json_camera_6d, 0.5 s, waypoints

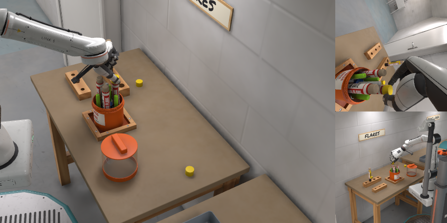R -210 -136 1631, 42 48 77, -49 -59 64, 14, tips 21 40 176, 22 90 178, 9 62 97, -14 58 87, -31 57 78. Camera 1192, 5 -76 -65
{"arm": {"position": [-0.210, -0.136, 1.631], "rotation": [-0.764, 0.645, 0.017, -0.487, -0.593, 0.641], "gripper": 0.014, "thumb": [0.021, 0.040, 0.176], "index": [0.022, 0.090, 0.178], "middle": [0.009, 0.062, 0.097], "ring": [-0.014, 0.058, 0.087], "little": [-0.031, 0.057, 0.078]}}

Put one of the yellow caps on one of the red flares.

{"arm": {"position": [-0.211, -0.138, 1.630], "rotation": [-0.764, 0.645, 0.018, -0.486, -0.593, 0.642], "gripper": 0.019, "thumb": [0.021, 0.038, 0.177], "index": [0.022, 0.094, 0.178], "middle": [0.009, 0.062, 0.098], "ring": [-0.014, 0.058, 0.088], "little": [-0.030, 0.057, 0.078]}}
